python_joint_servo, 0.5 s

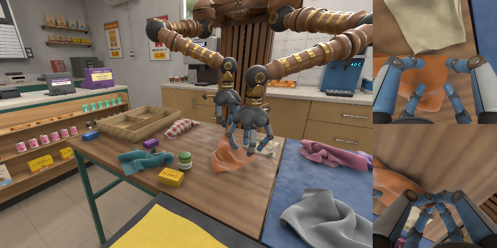R joints 9 86 -118 112 69 -65 -58, 475 111 79, 7 5 -100, -98 21 -6, 4, tips 0 -12 176, 10 -1 175, 1 12 176, -11 3 175. L joints 54 78 -115 107 70 -71 -7, 600 259 48, 0 0 -100, -40 92 0, 72, tips 0 45 179, 45 0 179, 0 -46 179, -45 0 179. Torso joints 435. Base. Camera 1256 401 391, -77 -53 -36, -56 83 -2
right.servo_j([0.155, 1.493, -2.054, 1.955, 1.206, -1.134, -1.016])
right.gripper.move(0.004)
right.move_thumb(0.000, -0.012, 0.176)
right.move_index(0.010, -0.001, 0.175)
right.move_middle(0.001, 0.012, 0.176)
right.move_ring(-0.011, 0.003, 0.175)
left.servo_j([0.942, 1.359, -2.000, 1.873, 1.222, -1.239, -0.127])
left.gripper.move(0.072)
left.move_thumb(0.000, 0.045, 0.179)
left.move_index(0.045, 0.000, 0.179)
left.move_middle(0.000, -0.046, 0.179)
left.move_ring(-0.045, 0.000, 0.179)
torso.move(0.435)
base.move(0.000, 0.000, 0.000)

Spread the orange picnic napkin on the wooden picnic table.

right.gripper.move(0.000)
right.move_thumb(0.000, -0.002, 0.171)
right.move_index(-0.004, 0.000, 0.166)
right.move_middle(0.000, -0.003, 0.166)
right.move_ring(0.004, 0.000, 0.166)
left.servo_j([0.938, 1.322, -2.025, 1.838, 1.185, -1.214, -0.135])
left.gripper.move(0.071)
left.move_thumb(0.000, 0.046, 0.179)
left.move_middle(0.000, -0.046, 0.178)
